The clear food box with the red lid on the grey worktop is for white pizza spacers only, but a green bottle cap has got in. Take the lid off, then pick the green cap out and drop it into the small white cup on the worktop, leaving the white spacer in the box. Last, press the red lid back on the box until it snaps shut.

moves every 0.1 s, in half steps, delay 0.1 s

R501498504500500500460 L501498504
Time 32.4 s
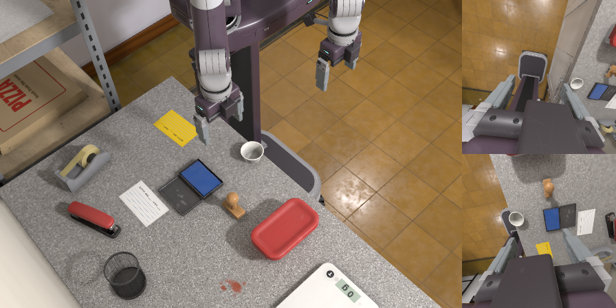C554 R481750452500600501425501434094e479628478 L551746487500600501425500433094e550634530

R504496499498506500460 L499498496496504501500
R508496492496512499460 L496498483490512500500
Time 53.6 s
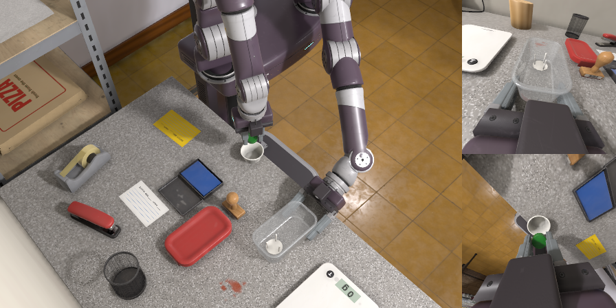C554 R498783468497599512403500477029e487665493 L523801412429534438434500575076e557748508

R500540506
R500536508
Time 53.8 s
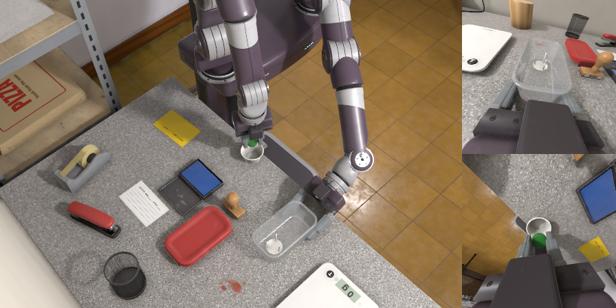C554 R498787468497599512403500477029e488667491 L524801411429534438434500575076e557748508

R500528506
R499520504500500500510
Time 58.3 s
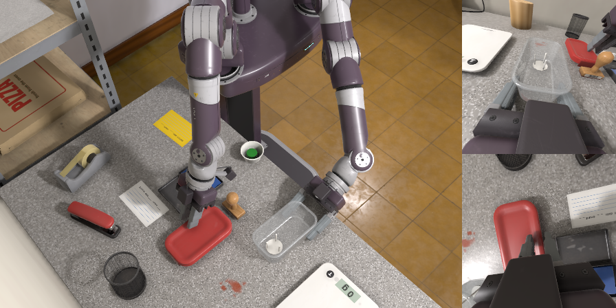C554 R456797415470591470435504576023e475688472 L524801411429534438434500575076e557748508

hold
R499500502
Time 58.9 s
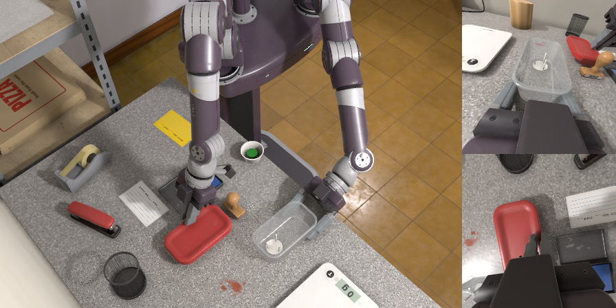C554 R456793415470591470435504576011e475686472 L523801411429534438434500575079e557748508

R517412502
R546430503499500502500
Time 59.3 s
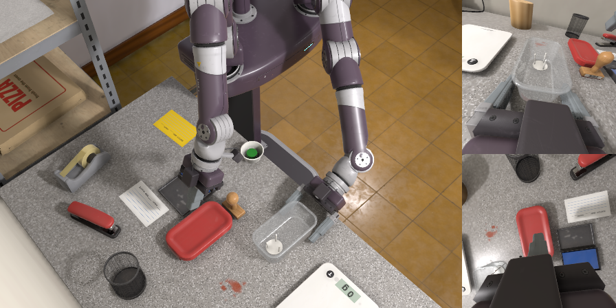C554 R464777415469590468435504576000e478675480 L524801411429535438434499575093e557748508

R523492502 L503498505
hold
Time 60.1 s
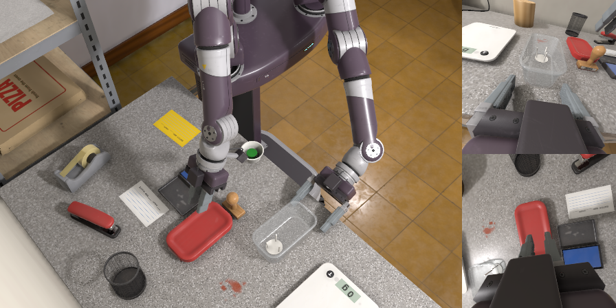C554 R461784417470590469434504575024e477678479 L534799420431537437432500574093e563739513

R472550511502498500500 L552446535518484483500
R485542506 L550434529524480480500
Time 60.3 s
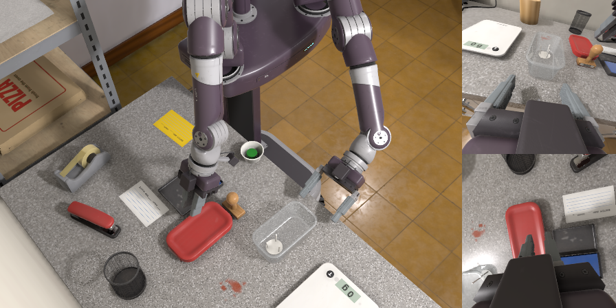C554 R458789418471591469433504574024e476680478 L539796423436542436429499570093e563734515

R494534501500500500500 L552432526526480479500
R499526502 L545440524520482483500
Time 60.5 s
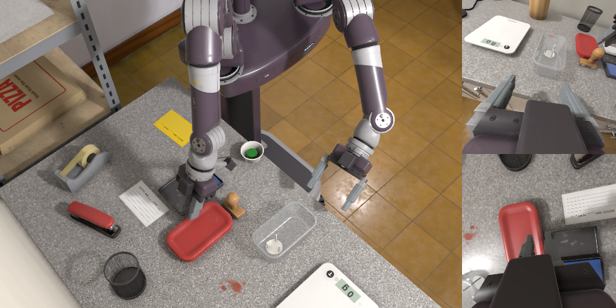C554 R457794418471591470433503574024e475685475 L546787427447555436422499563093e563716520

R500520502 L536450520517486484500
R500510502 L524468513512492489500
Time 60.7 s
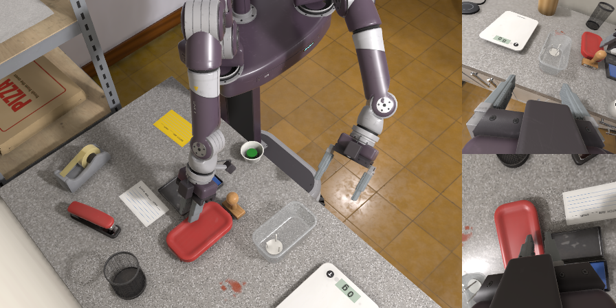C554 R457797418471591470433503574024e475687474 L550781429454562436419500558093e562708523

L510486506
hold
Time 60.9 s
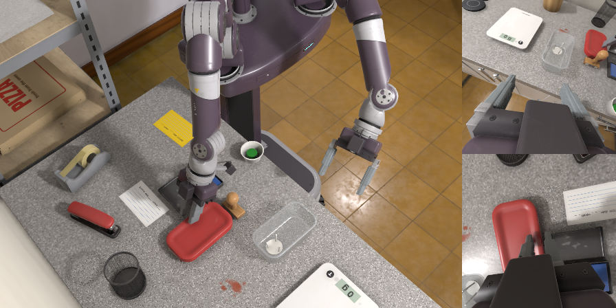C554 R457797418471591469433503574024e475687474 L551780429456564437418500557093e562706523

R500500502500500500476
hold
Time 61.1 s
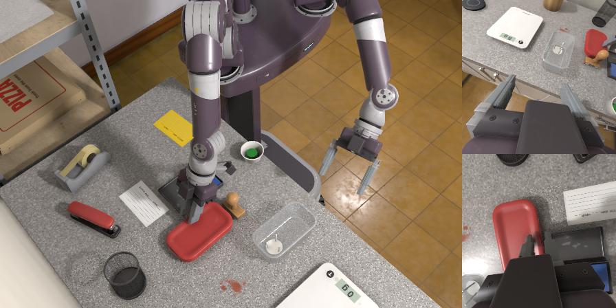C554 R457797418471591469433503574015e475687474 L551780429456564437418500557093e562706523

L501496504500498500500
hold
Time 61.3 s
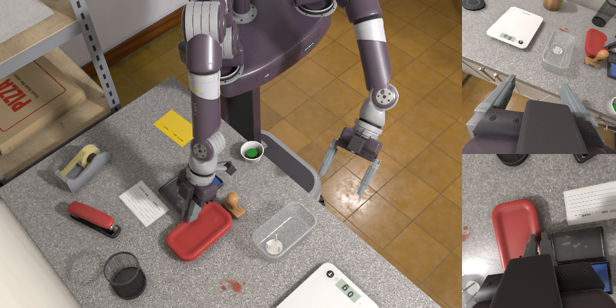C554 R457797418471591469433503574011e475687474 L551780429457564437418500557093e562706523

L499498502
R496486501
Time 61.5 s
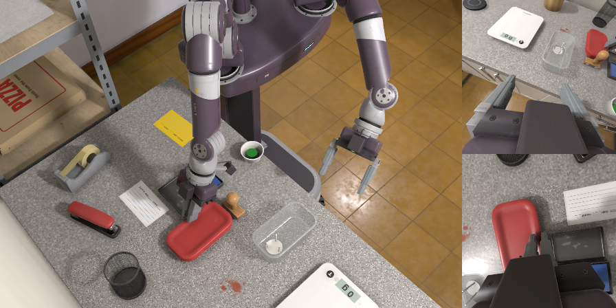C554 R457797418471591469433504574011e475687474 L551780429457564437417500556093e562706523

R491468496
R490448492
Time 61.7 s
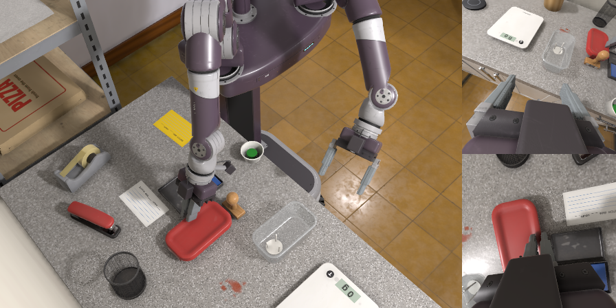C554 R456794417471591469433503574011e474685475 L551780429457564437417500557093e562706523

R493434496
R506426499498500500500
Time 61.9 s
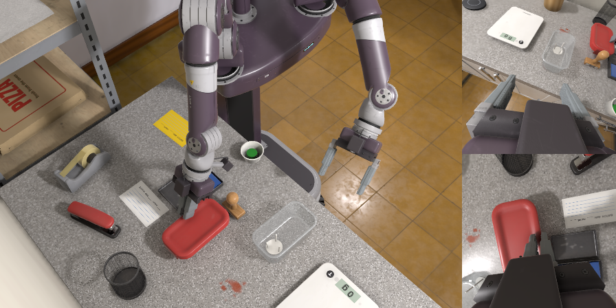C554 R455789416471591469433504574011e474682475 L551780429457564437418500557093e562706523

R520422499
R549438500499502502500
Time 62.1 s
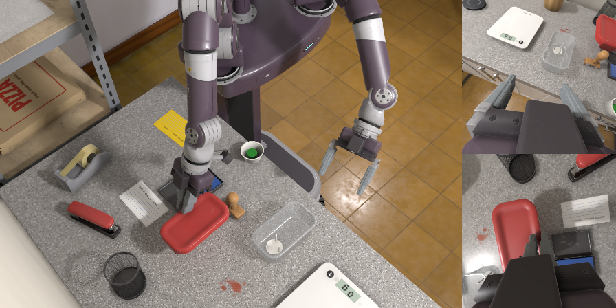C554 R456781416471590468433504574011e475677478 L551780429457564437417500557093e562706523

R582468500497502503500
R601488500495500503500
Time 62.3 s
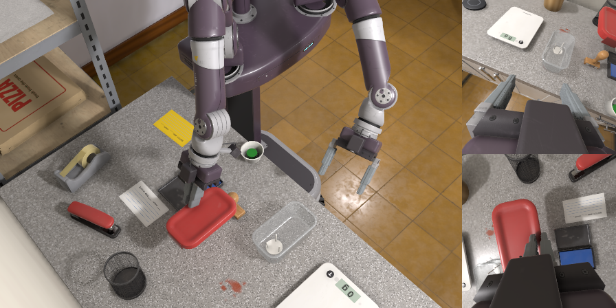C554 R463775416470590468433504575011e477673482 L551780429457564437417500556093e562706523

R605498499495500503500
R605502499494502501500
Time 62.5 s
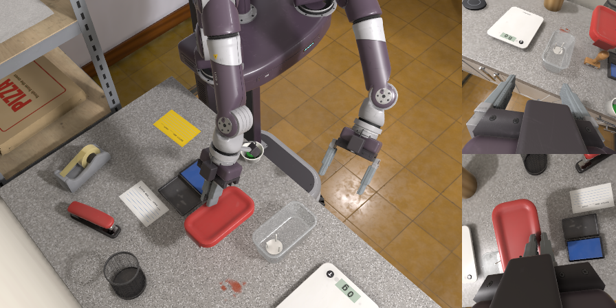C554 R477774416467588466434504575011e485674483 L551780429457564437417500556093e562706523

R603502501496502501500
R603500501496500501500
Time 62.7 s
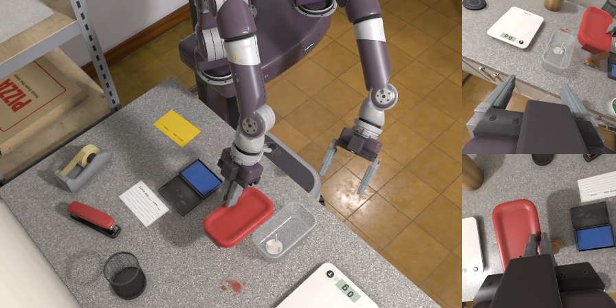C554 R486775416466587465434505575011e488675483 L551780429457564437417500556093e562706523

R605500501494500501500
R591502500494500501500
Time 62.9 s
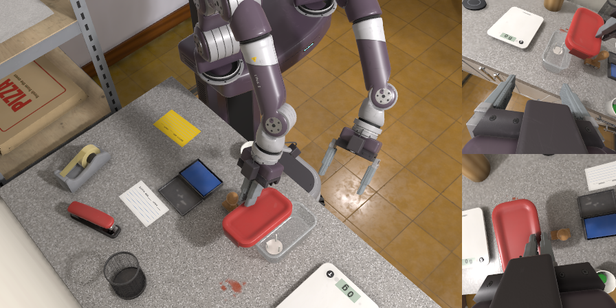C554 R497775416466586463434506575011e493677482 L551780429457564437417500556093e562706523

R572500501496500501500
R544500502498500500500
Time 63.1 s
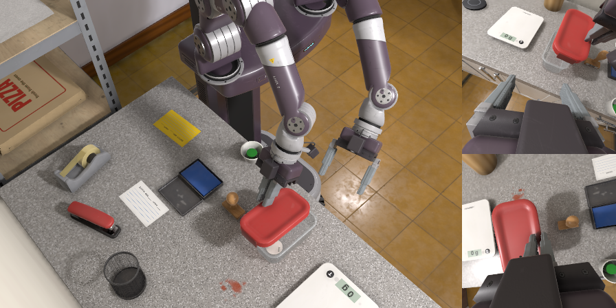C554 R506775416465585462434506575011e499679481 L551780429457564437417500556093e562706523

hold
hold
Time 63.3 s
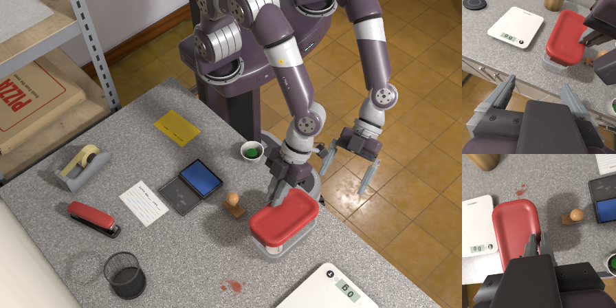C554 R510775416464585462435506575011e502680481 L551780429457564437417500556093e562706523

hold
hold
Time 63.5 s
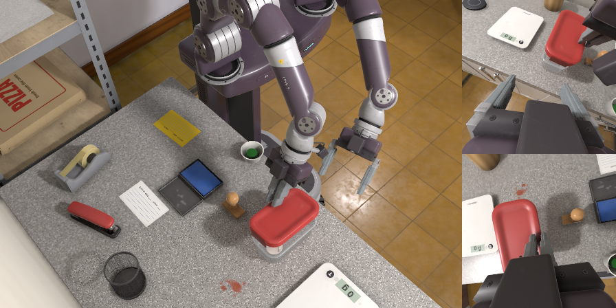C554 R510775416465585462434507575011e502680481 L551780429457564437417500556093e562706523

R503520503497500497500
R503540505494502493500
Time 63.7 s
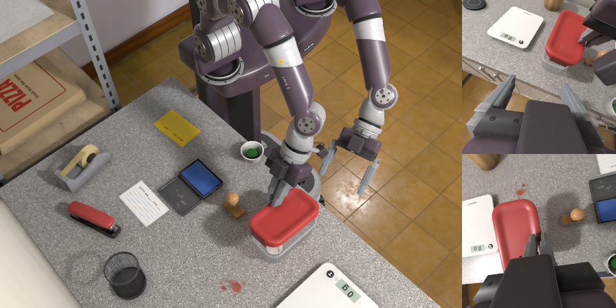C554 R510776416465585461434507575011e502680481 L551780429457564437417500556093e562706523

R501536506
R501524504
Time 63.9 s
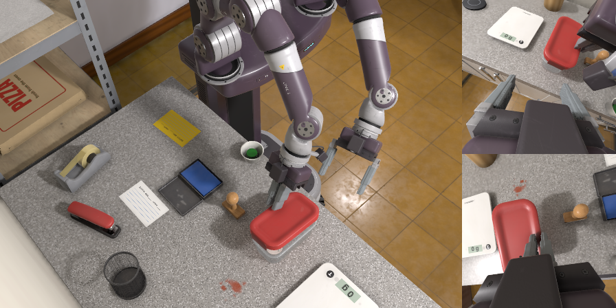C554 R511781416467585460435510576011e502682480 L551780429457564437417500556093e562706523

R498510500
R493502498
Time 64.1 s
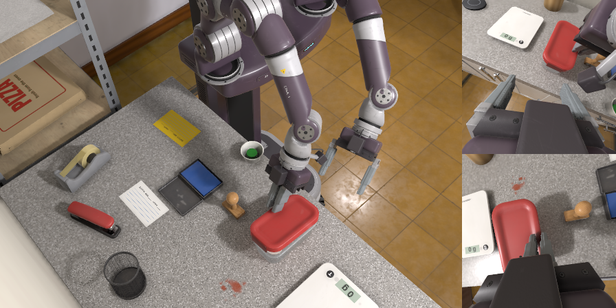C554 R511783416467585460435510576011e503684479 L551780429457564437417500556093e562706523

R493498498501500498500
R493498498
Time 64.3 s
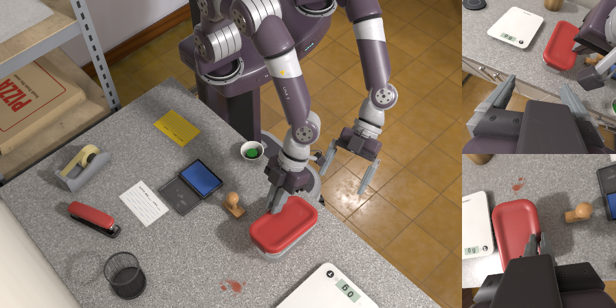C554 R510784415467586460435510576011e503684478 L551780429457564437417500556093e562706523

R496502499503500495500
R496504499506498492500
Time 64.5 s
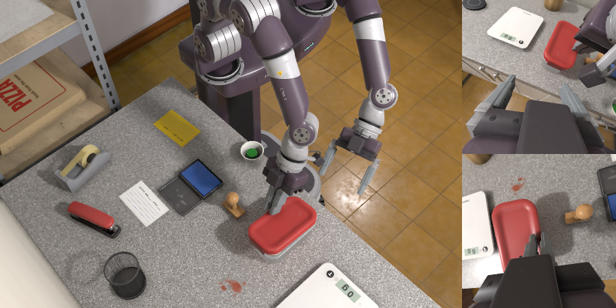C554 R509784415468586461435510576011e502684478 L551780429457564437417500556093e562706523

R496504499508498490500
R498504499508500490500
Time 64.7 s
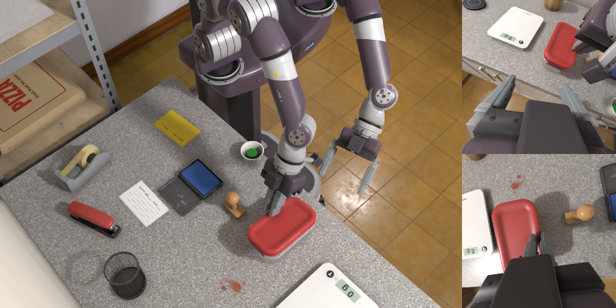C554 R509785414472589464435510575011e500683476 L551780429457564437417500556093e562706523

R501500498
R505498497
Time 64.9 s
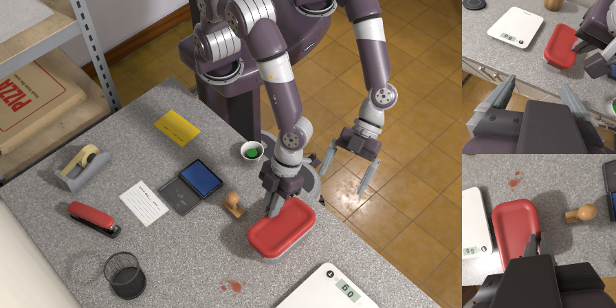C554 R509785414474591466436510576011e500683476 L551780429457564437417500556093e562706523

R505496497500500500500
R505498497502500501500
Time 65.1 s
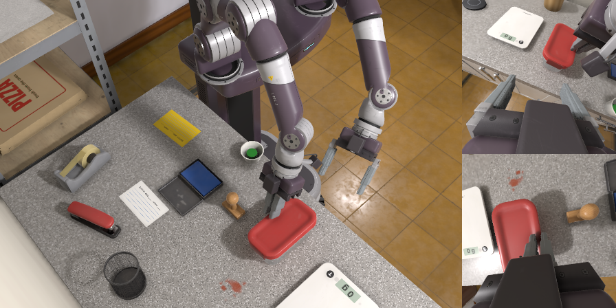C554 R509785413474591466436510576011e500684475 L551780429457564437417500556093e562706523

R503498497505500505500
R504498499506500507500
